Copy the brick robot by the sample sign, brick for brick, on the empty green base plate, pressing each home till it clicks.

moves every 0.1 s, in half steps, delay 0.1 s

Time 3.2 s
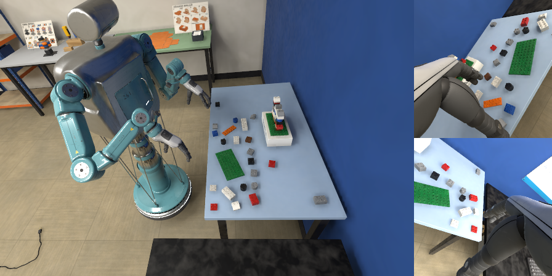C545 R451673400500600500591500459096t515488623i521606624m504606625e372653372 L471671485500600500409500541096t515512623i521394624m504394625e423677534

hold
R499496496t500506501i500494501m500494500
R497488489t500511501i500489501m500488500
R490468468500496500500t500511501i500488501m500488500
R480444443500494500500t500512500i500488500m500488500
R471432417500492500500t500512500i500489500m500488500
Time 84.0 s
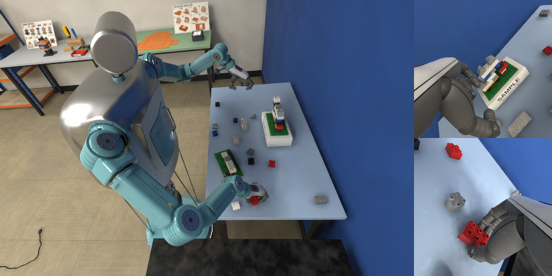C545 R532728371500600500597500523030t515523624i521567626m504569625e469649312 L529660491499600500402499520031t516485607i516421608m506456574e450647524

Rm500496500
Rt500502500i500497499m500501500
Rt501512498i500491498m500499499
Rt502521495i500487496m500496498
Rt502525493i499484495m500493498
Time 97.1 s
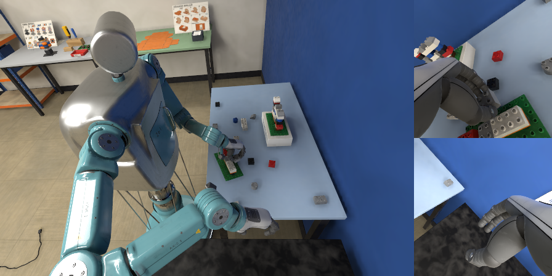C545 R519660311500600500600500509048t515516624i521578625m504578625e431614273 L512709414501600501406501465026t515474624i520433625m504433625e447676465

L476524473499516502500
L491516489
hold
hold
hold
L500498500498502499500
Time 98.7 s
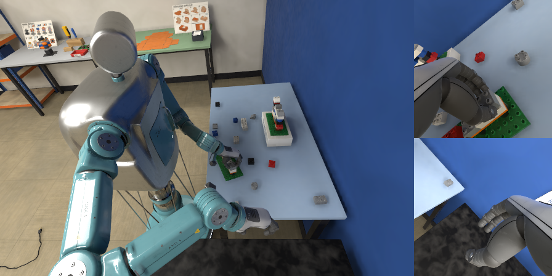C545 R519660311501600500600499509048t515516624i521578625m504578625e431613273 L510714411502600498404501473026t515474624i520433625m504433624e445677466

L498522501
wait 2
L498510501
L498500501
L500496500501500502500
hold
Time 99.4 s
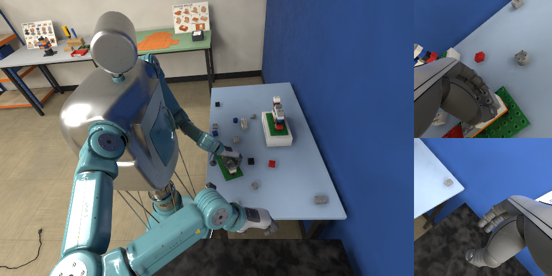C545 R519660311500600500600500509048t515516624i521578625m504578625e431614273 L510714411501600499404500473026t515474624i520433625m504433624e445677465

L501500498
L500504500
L500510500e505498505
L500516500
L500520500
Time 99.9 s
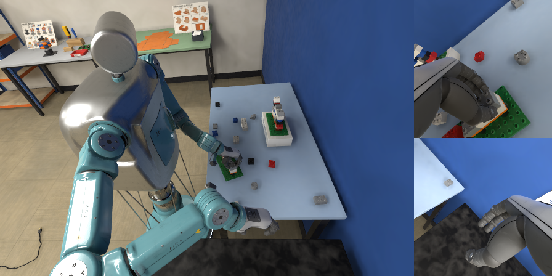C545 R519660311501600500600499509048t515516624i521578625m504578625e431613273 L510715411501600499404500473026t515474624i520433625m504433624e446676466

L499522502
L499520502
hold
hold
L499508502t501488497i500506498m500503499
L499500502t500499500i500500501m500500501
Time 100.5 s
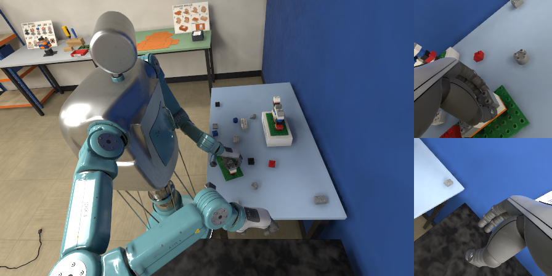C545 R519660311501600500600499509048t515516624i521578625m504578625e431614273 L510715411501600498404501473026t515475624i520434624m504433624e445677466

L500500500t500501500i500499500m500499500
Lt500501500i500499500m500499500
Lt500502500i500498500m500498500
Lt500502500i500497500m500497500
Lt500503500i500497500m500497500
hold
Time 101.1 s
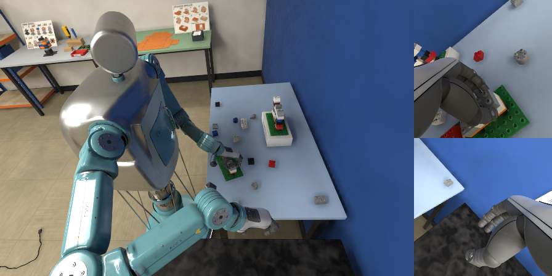C545 R519660311501600500600499509048t515516624i521578625m504578625e431613273 L510715411501600499404500473033t515478624i520430625m504430624e445677466

Li500498500m500498500
Lt500502500i501497500m500497500
L500492500t501505500i501494500m500494500
L500480500m500494501
L500462500
L501450504t500502500
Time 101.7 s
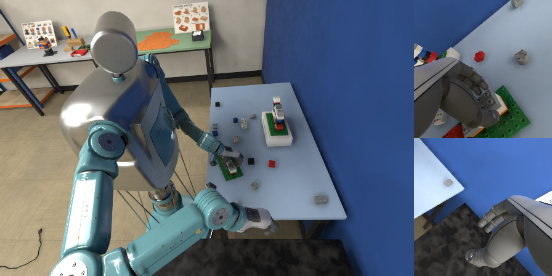C545 R519660311501600500600499509048t515516624i521578625m504578625e431613273 L510712411501600499404500473045t515483624i521423625m504423625e446676465

L504456524500504500500
L510474548500508500500
L515492581502514501500e501494579
L521498607502518501500e496488607
L523500622500520500500e489478623
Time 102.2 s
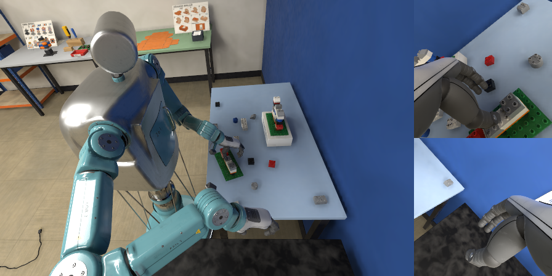C545 R519660311501600500600499509048t515516624i521578625m504578625e431613273 L513705424501600499402500480047t515485624i521422625m504422625e447675480

L521506628499522502500
L523522629499522502500
L524538627500520500500
L520556615500518500500
L517564598500516500500
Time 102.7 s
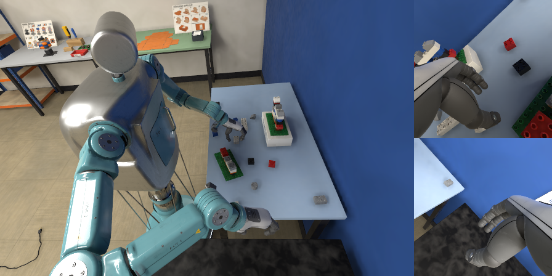C545 R519660311501600500600499509048t515516624i521578625m504578625e431614273 L519711457500600499400500499047t515485624i521422625m504422625e440664509

L511550565500510500500
L505530535501506498500
L501514513
hold
L500500500
